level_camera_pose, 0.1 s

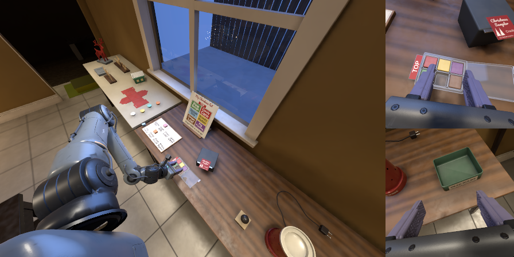R 387 702 -311, 61 71 35, 50 0 -86, 94. L -93 767 323, 52 70 49, 68 1 -73, 51. Base. Head 59 51. Camera 838, 0 77 64, 100 0 0
R597675172561571535550500414094 L477692331552570549568501427051 B500500500 E500500

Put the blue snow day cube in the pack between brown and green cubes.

L467688341547569556576502435056
